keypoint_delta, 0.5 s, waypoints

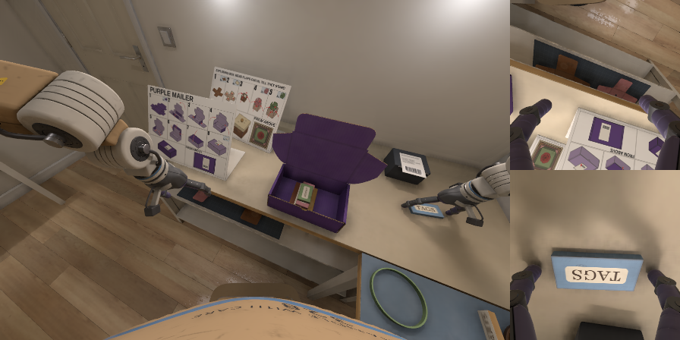R 615 549 294, 4 98 20, -98 0 21, 126, tips 0 -71 146, 0 71 147. L -194 409 266, 8 96 26, -100 9 0, 103, tips 0 60 146, 0 -59 147. Base. Head 0 49. Camera 1366, 0 75 66, 100 0 0

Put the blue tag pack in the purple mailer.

R500502500477499506523499497t500512500i500487500 L500500500495500500504499500i500500500 B500500500
